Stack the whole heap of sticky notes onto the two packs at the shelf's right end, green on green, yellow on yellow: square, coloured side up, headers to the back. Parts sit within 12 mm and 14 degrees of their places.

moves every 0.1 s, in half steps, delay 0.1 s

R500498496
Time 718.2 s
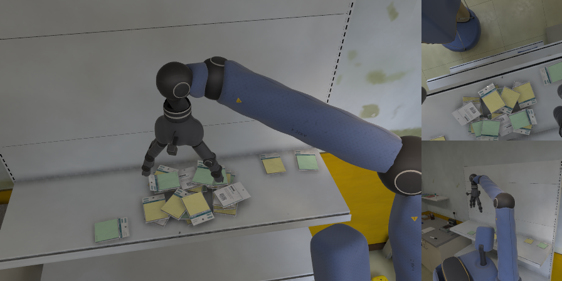C543 R484672407499600500402499520152t500408677i515590678m485590678e600636374

R500496496
R500490498e500492500
R500482498e500484500
R500474496e500474500
R500468496e500468500
R500460496e500462502
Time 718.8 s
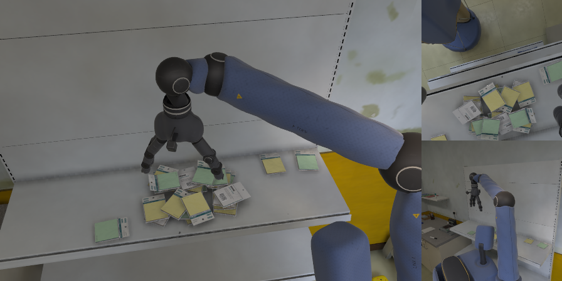C543 R484669407499600500402499520152t500408677i515590678m485590678e600633375

R500454496e500460504
R500448498e499460508
R500450498e499460506
R498452496e500460504
R498456496e500460502
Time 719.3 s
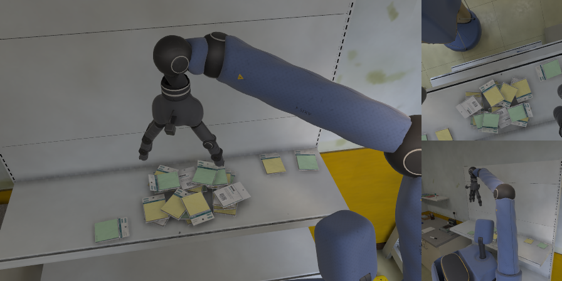C543 R484657407499600500402499520152t500408677i515590678m485590678e600623375

R500460496e500458500
R500460498e500458500
R500456498e500458502
R500454496e500458502
R500456496e500458500
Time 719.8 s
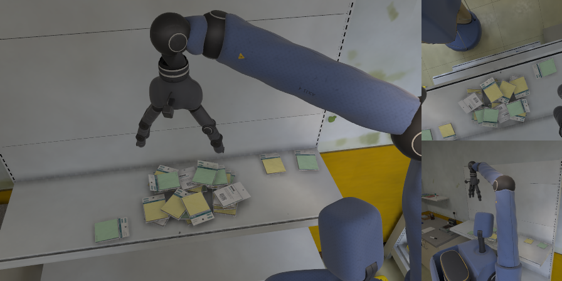C543 R484646407499600500402499520152t500408677i515590678m485590678e600612375

R500458496e500458500
R500456496e500458502
R500456498e500458502
R500454498e500458502
R500456496e500458500
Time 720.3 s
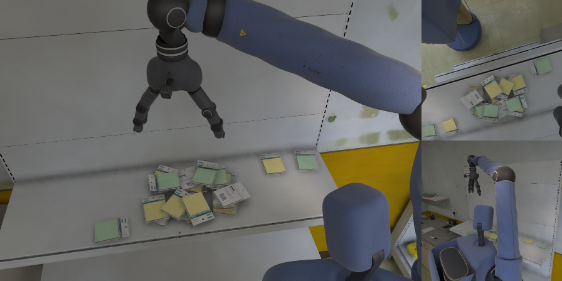C543 R484634407499600500402499520152t500408677i515590678m485590678e600600375

R500458496e500458500
R500456496e500458502
R500456496e500458502
R500456496e500458502
R500458496e500458500
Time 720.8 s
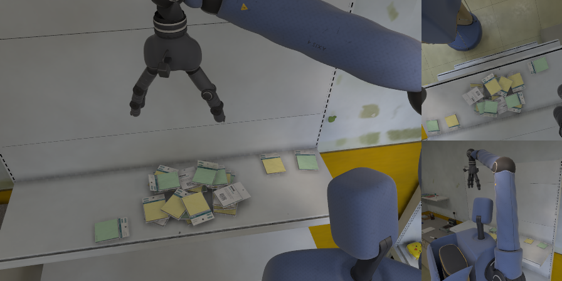C543 R484623407499600500402499520152t500408677i515590678m485590678e600589375

R500458498e500458500
R500456498e500458502
R500456496e500458502
R500458496e500458500
R500456496e500458500
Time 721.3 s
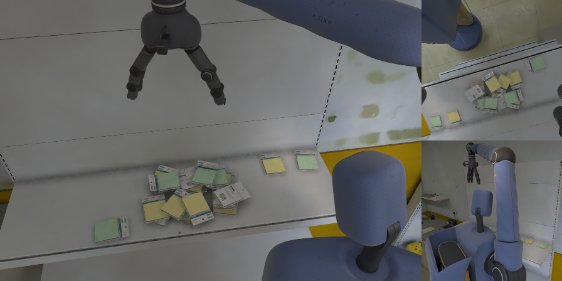C543 R484612407499600500402499520152t500408677i515590678m485590678e600578375

R500456496e500458502
R500456496e500458502
R500456496e500458502
R500456496e500458502
R500458496e500458500
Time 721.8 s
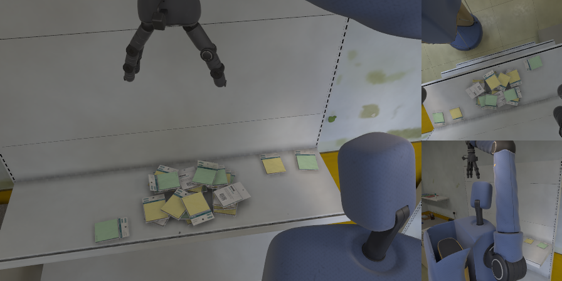C543 R484600407499600500402499520152t500408677i515590678m485590678e600566375

R498464496e500458496
R498472496e501460494
R500480496e500472498
R500486496e500488500
R500494496e500500502
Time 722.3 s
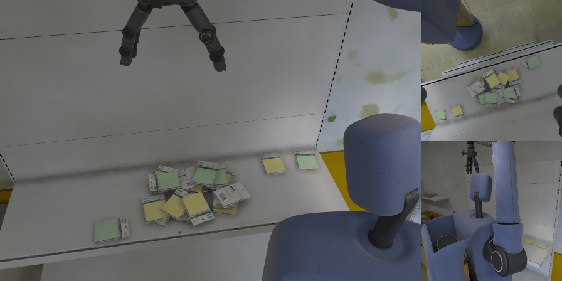C543 R484592407499600500402499520152t500408677i515590678m485590678e600556374

hold
hold
hold
B499503499
B496509498
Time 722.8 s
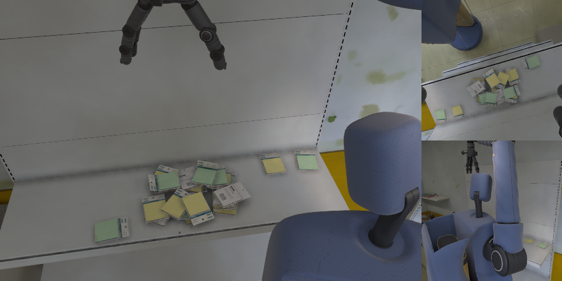C543 R484592407499600500402499520152t500408677i515590678m485590678e600556374

B493515497
R490500495 B490522496
B487529495
B484535494
B482540493
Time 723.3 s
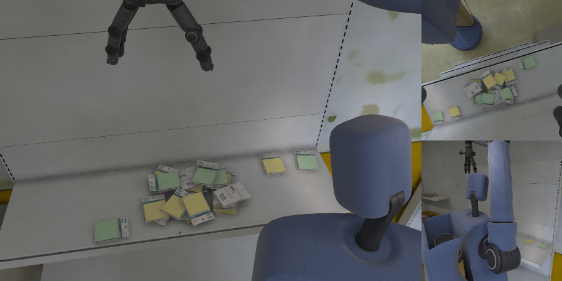C543 R476592406499600500402499521152t500408677i515590678m485590678e590556372

B479546492
B477550491
B476554490
B474559489
B473561489
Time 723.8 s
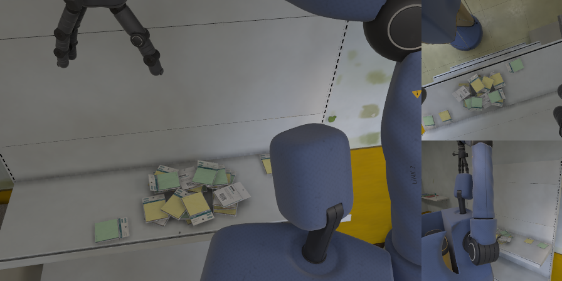C543 R452591403499600500403499524152t500408677i515590678m485590678e566556365

B471564488
B471565488
B471566488
B471566488
B471564489
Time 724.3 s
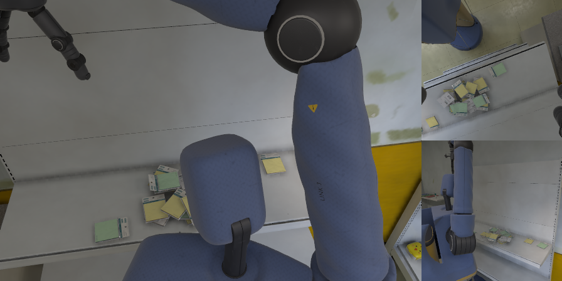C543 R418592401499600500404499528152t500408677i515590678m485590678e531556358

B471563489
B473561489
B474558489
B475555490
B477550491
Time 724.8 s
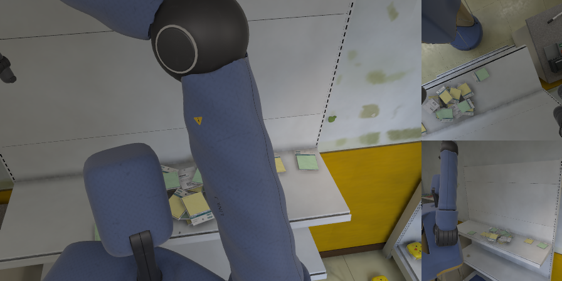C543 R385592400499600500405499532152t500408677i515590678m485590678e497556353

B480545492
B482540493
B485535494
B488528495
B490521496
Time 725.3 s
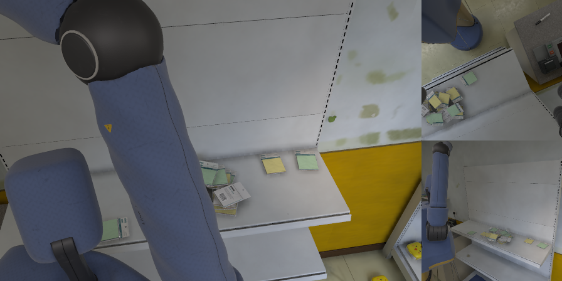C543 R363592400499600500406499535152t500408677i515590678m485590678e473556349

B493515497
B496508498
hold
hold
hold
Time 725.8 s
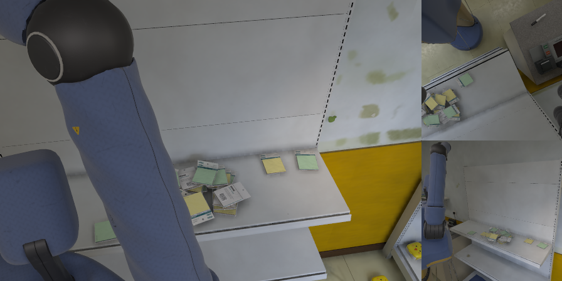C543 R356592400499600500407499536152t500408677i515590678m485590678e466556348

hold
hold
hold
hold
hold
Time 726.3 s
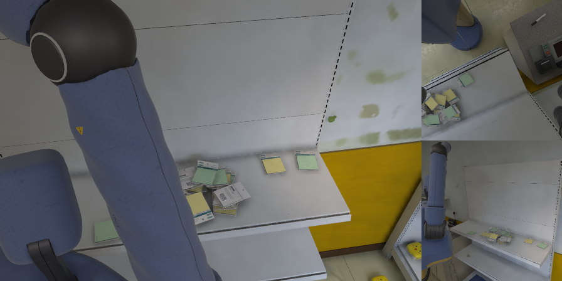C543 R356592400499600500407499536152t500408677i515590678m485590678e465556349

hold
hold
hold
R498500496500504500500
R500502496498508502500
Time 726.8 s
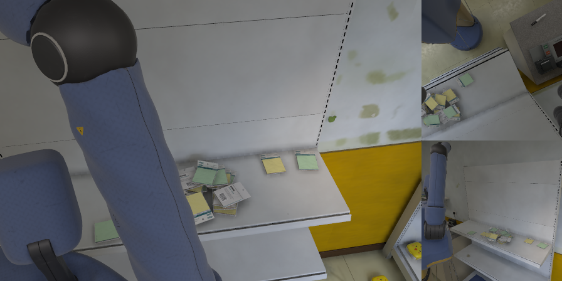C543 R357592400499600500407499536152t500408677i515590678m485590678e465556349

R502502496496510502500
R504502498496514502500
R504504498496518502500
R504506498494522503500
R506506499492526503500
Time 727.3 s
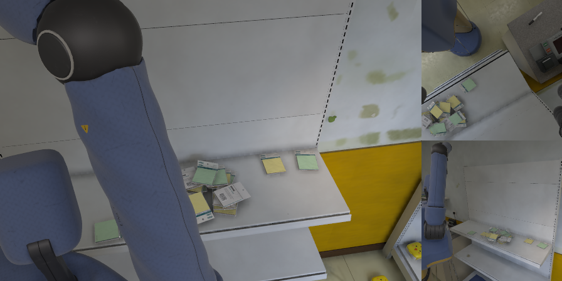C543 R357593401498600497411500546152t500408677i515590678m485590678e467555349

R508508501492528503500
R508508501492532503500e525500513
R508510501490536503500e526500517
R508512501488540503500e529500515
R510514503488542503500e533500515
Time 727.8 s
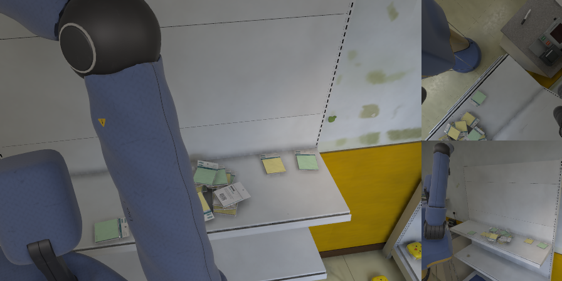C543 R359595401493599489428502569152t500408677i515590678m485590678e473555352

R512514505486546503500
R511514507486548503500
R513518509484552500500
R515520510484554498500
R515522510482556498500
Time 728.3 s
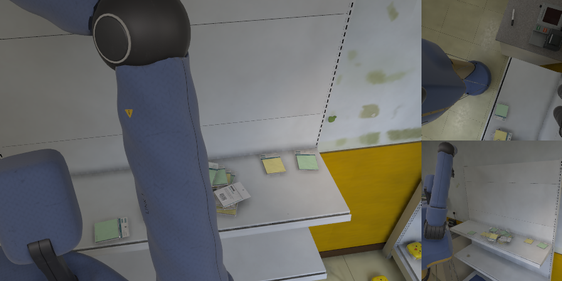C543 R362600404485597480464513592152t500408677i515590678m485590678e482555356

R515524512480560498500
R518526516480562496500
R520530518479564494500
R520532518479564494500
R522536520477566492500e546508519
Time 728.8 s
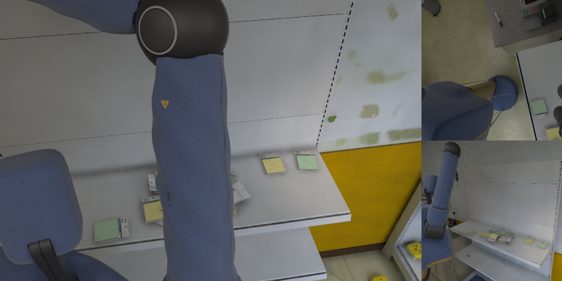C543 R367607408475593473518532593152t500408677i515590678m485590678e495557361

R526538521477568490500
R528540523475570489500
R530544523475570489500
R534548526475570487500
R536550524473570485500
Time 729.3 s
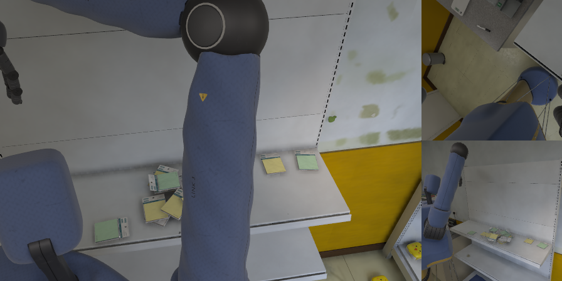C543 R374618415465589470571546553152t500408677i515590678m485590678e508560367

R538554524474572483500e549514513
R542558524474572481500
R544560523474572481500
R546564523474572481500
R552566521476572481500
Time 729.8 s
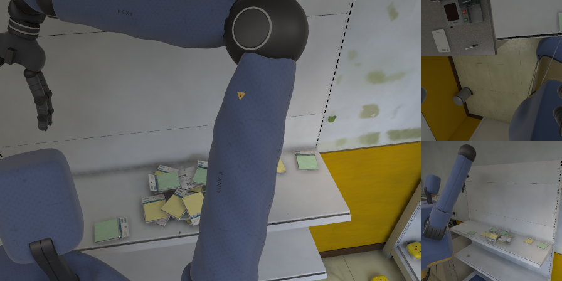C543 R386633422458587473591539485152t500408677i515590678m485590678e523565372

R554568520476570479500
R556570518476570479500
R559572516476570479500
R561572512478568480500
R563572511478566478500
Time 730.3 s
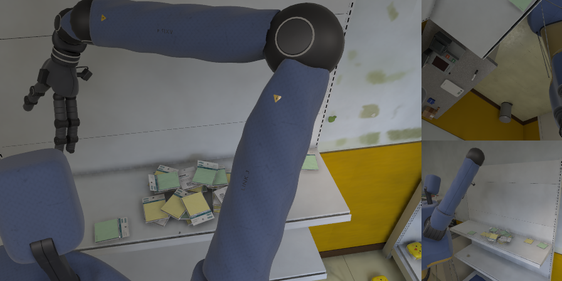C543 R402652428457588479564513424152t500408677i515590678m485590678e538572377

R566570507480566478500
R566570505482566478500
R570570501482564478500e545526509
R570570499484562480500e543530510
R571566497486560480500e541528508
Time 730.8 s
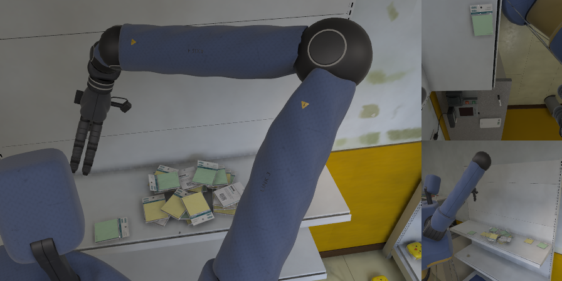C543 R421672430463592486508489401152t500408677i515590678m485590678e551578379

R571564495486556478500e538526506
R569560493488554479500e536526506
R567560491490554481500e536526506
R567554489492552481500e536524504
R568552487494548481500e532524503
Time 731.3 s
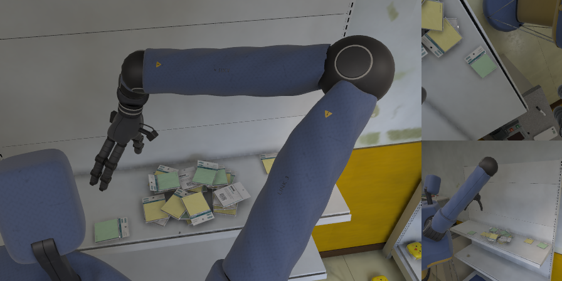C543 R441690429472596492454479414152t500408677i515590678m485590678e562587381

R564548486494544483500e530524503
R560544486496542483500e528524503
R558540486498540484500e526524503
R554538485498538484500e524522502
R550534485497534486500e524520502
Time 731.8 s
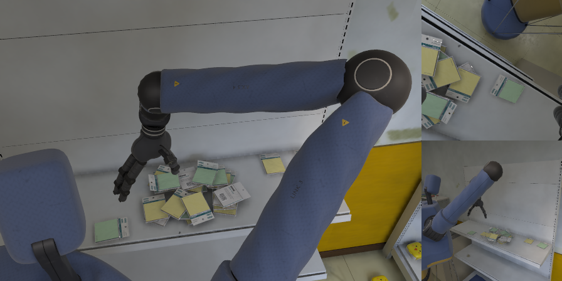C543 R459703426483599496420484442152t500408677i515590678m485590678e571593381

R546530485499530488500e522520502
R544526486499528488500e522518500
R540524486501526488500e518518500
R535520488501524490500e516516500
R529516489501520492500e516514500
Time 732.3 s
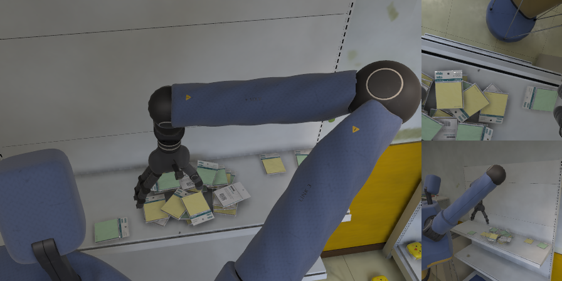C543 R473712423493600499406493467152t500408677i515590678m485590678e577598381

R525514491501518492500e514512501
R521512490501514492500e512512501
R515508491501510494500
R511506495500508496500
R506504497500506498500
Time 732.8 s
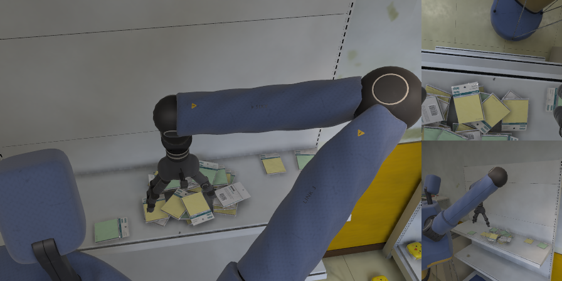C543 R481716421499600500402499482152t500408677i515590678m485590678e580601381

hold
R498498498
R496498498500500498500
hold
hold
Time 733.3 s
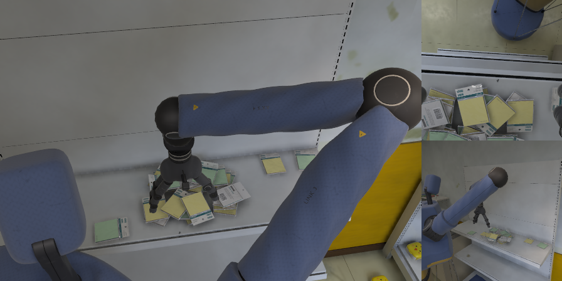C543 R482717420500600500401500485152t500408677i515590678m485590678e580601381

hold
hold
R494496497
hold
R494496497
hold
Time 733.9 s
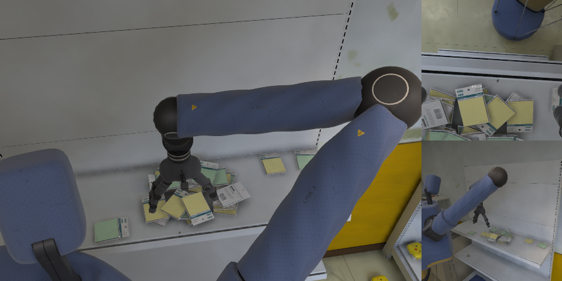C543 R482716420500600500401500485152t500408677i515590678m485590678e580601381

hold
R498502504500484500500t500501500i500499500m500499500
R499506508500466500500t500510500i500490500m500490500
R499510512498454498500t500512500i500488500m500488500
R498512516498446498500t500510499i500489499m500489499
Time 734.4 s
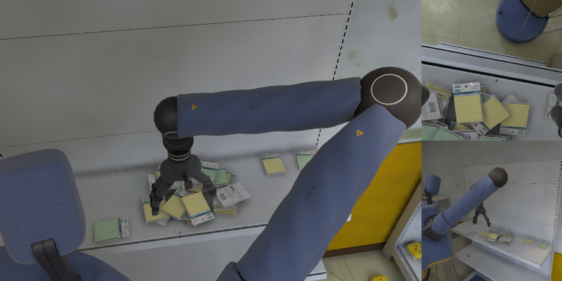C543 R482717421500600500405500469146t500415677i515583679m485583679e580601382

R500516518500440498500t500508499i500490499m500490499e495504510
R502518518500434498500t500507500i500489500m500489500e495502508
R502518518500432498500t500506500i500488500m500488500e493506511
R502520520500430498500t500506500i500488500m500488500e495508514
R502522522500428498500t500507500i500488500m500488500e495508514
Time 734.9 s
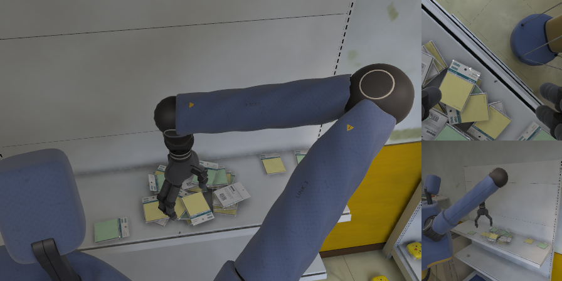C543 R483723427502600499439501421115t500428677i515565678m485565678e577602386

R502524522502426498500t500508500i500488500m500488500e495508512
R502524522502426498500t500509500i500488500m500488500
R502522520502426498500t500509500i500488500m500488500
R504524522502424498500t500509500i500495500m500495500e499510510
R504524522504424498500t500510500i500495500m500495500e499508506
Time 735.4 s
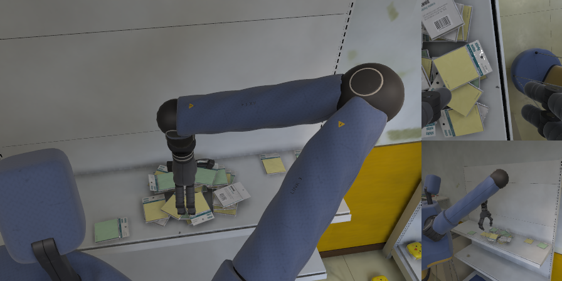C543 R485730433503600502503502400084t500440677i515547678m485547678e575604390

R502524524504424498500t500509500i500496500m500496500
R502524522504424498500t500511500i500496500m500496500
R504526522504424498500t500502500i500497500m500497500e512518505
R504526522504426500500t500502500i500499500m500499500e514516501
R504524522504426500500t500502500i500498500m500498500
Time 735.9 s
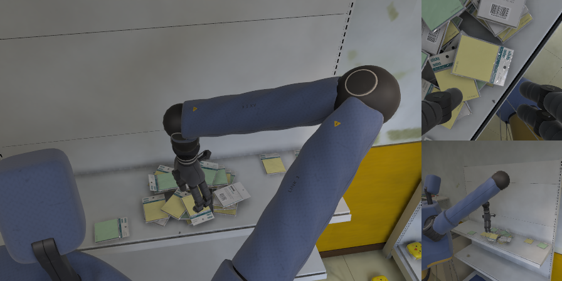C543 R487737440502600506568504427068t500452677i515542678m485542678e575607392

R504522522504426500500t500507499i500496499m500496499
R504522522504426500500t500501500i500499500m500499500
R502520522504428500500t500501500i500501500m500501500e516518502
R502520518502430500500e514514499
R502518518502432502500t500501500e516516498
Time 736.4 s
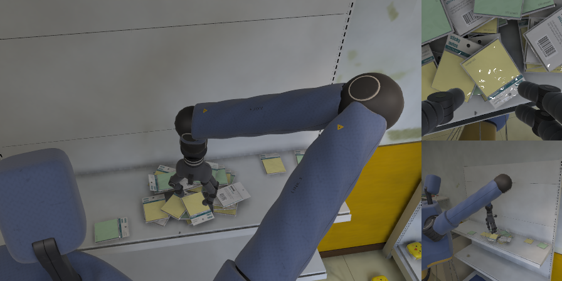C543 R488744447496600508599505486063t500456677i515541678m485541678e578611393

R502516518502438502500
R502512516502442502500
R501510514502450502500
R501508510502460500500
R498502504502478500500
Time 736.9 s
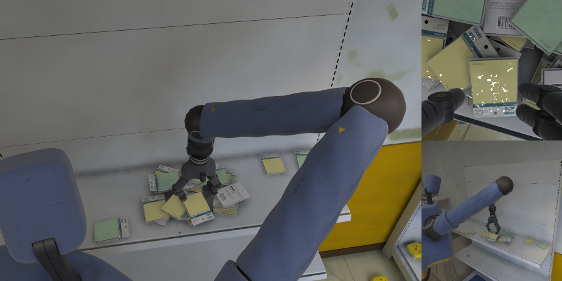C543 R490748451491599506592507538063t500456677i515541678m485542678e580615394

R496498500
hold
hold
R498512502500500502500
R497528506500500504500e509524509
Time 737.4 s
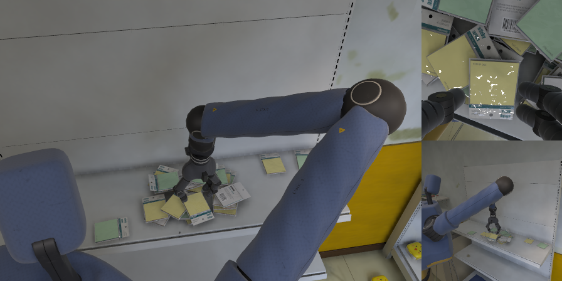C543 R490748452490599506590506544063t500456677i515541678m485542678e581615394

R499534506498498504500
R497530506
R494526501500500502500
R494520499
R496512500
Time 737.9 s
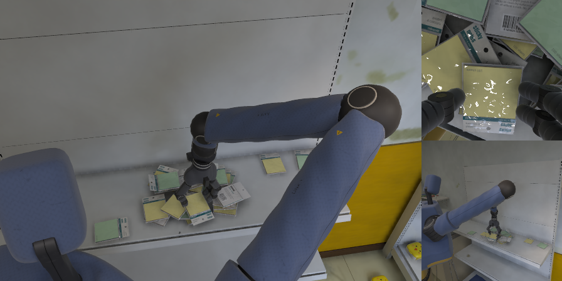C543 R490757453487599504589510544063t500456677i515541678m485542678e582621397

R494510497
R494506497
hold
hold
Rt500508500i500492500m500492500
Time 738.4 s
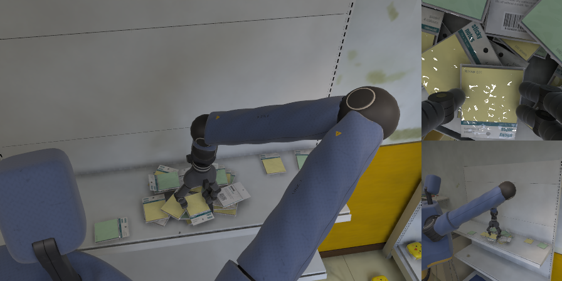C543 R489759453487599505589509544063t500457676i515542678m485542678e582623398

Rt500512500i500488500m500488500
Rt500512500m500489500
R496502500t500500499i500501500m500500499
Rt500503498i500499499m500498499
Rt500508497i500495498m500494498
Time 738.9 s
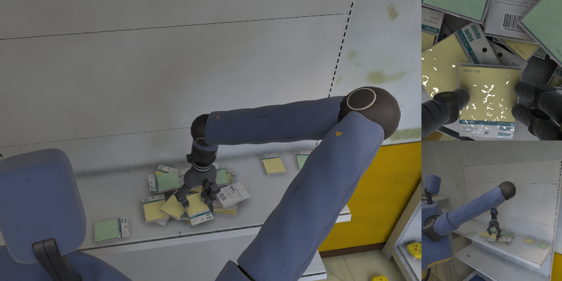C543 R489759453487599505589510544052t500462676i515537678m485536678e582623398

Ri500494499
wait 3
R498498498
R498496498
R498492498
R498488498
R498480498
R498474496
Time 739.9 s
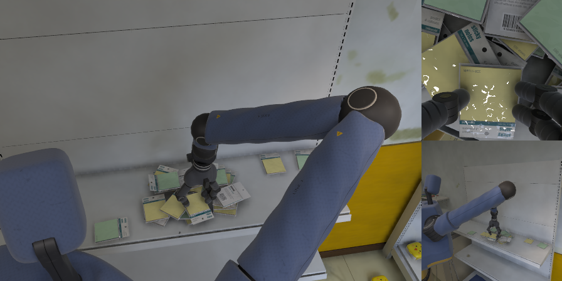C543 R490758453487599505589510544052t500462676i515537678m485537678e582622397

R506470501500508498500
R515470508500524498500
R524472517500540498500e512490481
R532478521498550498500e514494483
R540482524498558498500e515502488
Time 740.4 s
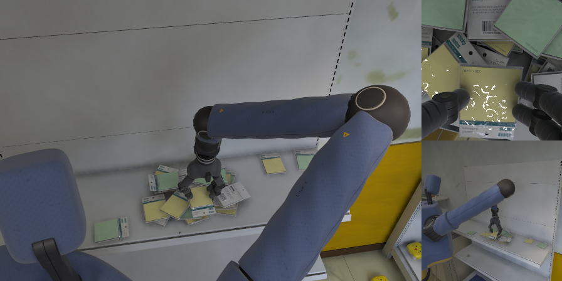C543 R494750456489599507596509525052t500462676i515537678m485537678e584619393

R544486527498564498500e515506489
R545490531498568498500e513508493
R547492533498570498500e510512497
R551494533498570496500e510514499
R553496534498572498500e508516503
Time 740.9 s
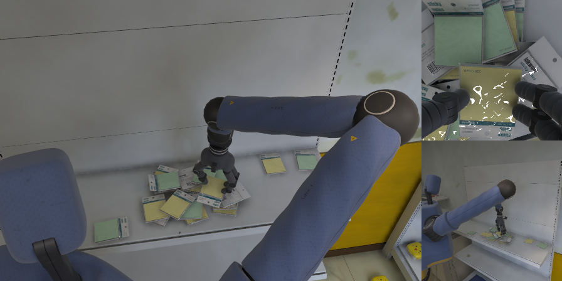C543 R508748464495599509593508464052t500462676i515537678m485537678e587619391

R553498536496574498500e507518507
R554500538496576498500e507520509
R552504538498576498500e507522509
R554504538498576498500e507524509
R555504536498574500500e507526511
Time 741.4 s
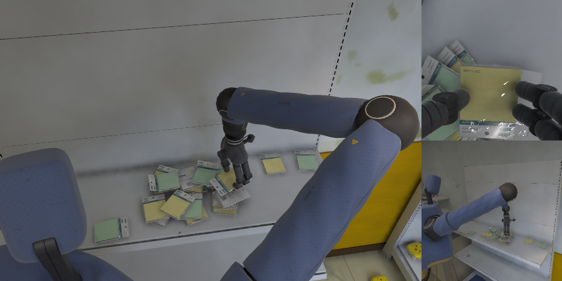C543 R523749474502600507548505412052t500462676i515537678m485537678e589624392

R555506536498574500500e509530511
R554506538498576500500e509532513
R554510538498576500500e507534515
R554512538500574500500e507534513
R552514538500574500500e509538513
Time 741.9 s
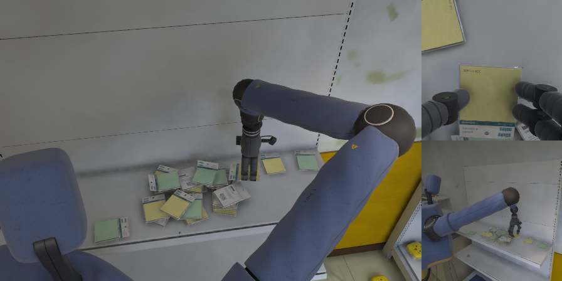C543 R539752484503600502480502402052t500462676i515537678m485537678e591631394

R552514538500574500500e509540515
R552514538500572502500e509540513
R551516535502570502500e505534513
R549516535502568500500e493514513
R543514535502566500500e490512517
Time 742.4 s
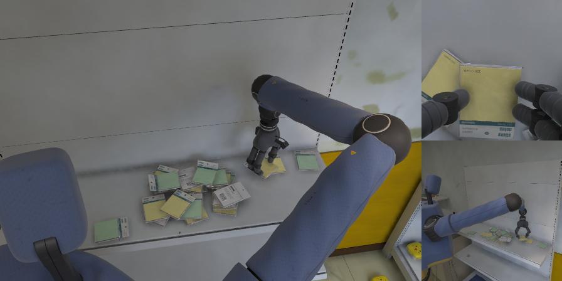C543 R554757494501600499423501436052t500462676i515537678m485537678e593640397

R537512536502562500500e496526516
R533512534502554500500e498534518
R527510531502544500500e496532518
R518508522502530500500
R505508509502514500500
